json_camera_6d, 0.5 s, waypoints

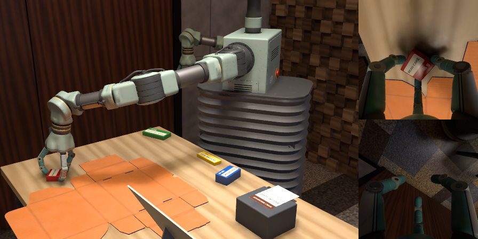R 49 -213 2286, 1 94 34, -71 25 -66, 62, tips 0 -39 146, 33 20 147, -34 19 147. L -407 177 1396, -16 93 33, 47 -22 85, 61, tips 0 38 147, 33 -19 146, -34 -20 146. Base. Camera 657, -1 -94 -34
{"right": {"position": [0.049, -0.213, 2.286], "rotation": [0.701, 0.235, -0.673, -0.713, 0.249, -0.656], "gripper": 0.062, "thumb": [0.000, -0.039, 0.146], "index": [0.033, 0.020, 0.147], "middle": [-0.034, 0.019, 0.147]}, "left": {"position": [-0.407, 0.177, 1.396], "rotation": [-0.867, -0.296, 0.400, 0.470, -0.222, 0.854], "gripper": 0.061, "thumb": [0.000, 0.038, 0.147], "index": [0.033, -0.019, 0.146], "middle": [-0.034, -0.020, 0.146]}, "base": [0.000, 0.000, 0.000]}

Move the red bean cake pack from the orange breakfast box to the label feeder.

{"right": {"position": [0.049, -0.213, 2.285], "rotation": [0.701, 0.236, -0.673, -0.713, 0.248, -0.656], "gripper": 0.062, "thumb": [0.000, -0.039, 0.147], "index": [0.034, 0.019, 0.147], "middle": [-0.035, 0.020, 0.147]}, "left": {"position": [-0.403, 0.152, 1.390], "rotation": [-0.851, -0.301, 0.431, 0.501, -0.217, 0.838], "gripper": 0.046, "thumb": [0.000, 0.028, 0.145], "index": [0.022, -0.013, 0.144], "middle": [-0.022, -0.012, 0.143]}, "base": [0.000, 0.000, 0.000]}
